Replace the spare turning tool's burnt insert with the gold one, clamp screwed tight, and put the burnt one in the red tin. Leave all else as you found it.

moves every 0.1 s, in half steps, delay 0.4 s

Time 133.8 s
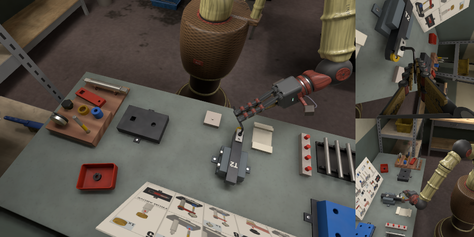C559 R550629327414548480452412493005e581517405

R520498494498530498500
R519498492498528498500
R519498492496528498500
R519498492496526498500
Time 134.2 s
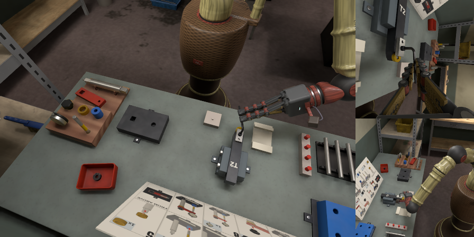C559 R553629327412548500452412504005e582525399

R517498491496524498500
R517496491496522498500
R515496491496520496500
hold
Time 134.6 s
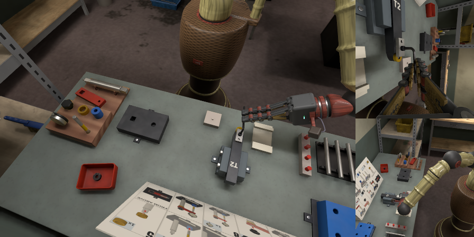C559 R555629326414547517454412513005e583534393

R511496493
R510496495496502498500
hold
hold
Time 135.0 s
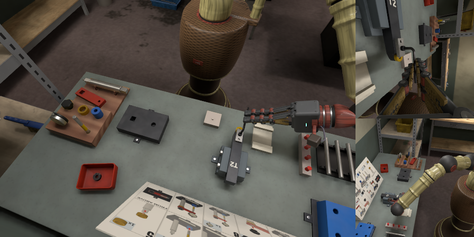C559 R556629325417548528456412518005e582540389

R500496502498488498500
R491496509500478496500
R491496509500480496500
hold
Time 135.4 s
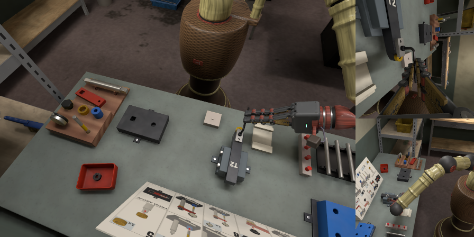C559 R556629325417547528456412518005e582540389

R496492504
hold
R498488504
R498486504
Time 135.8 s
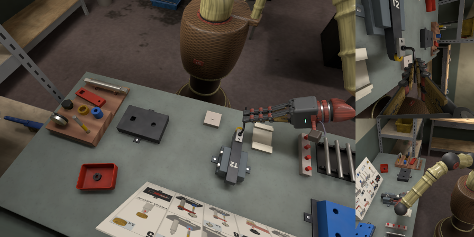C559 R556629326415549520453413513005e582534392

R498484504
R498482502498502500500
R500468500490510499500
R502456502478520498500
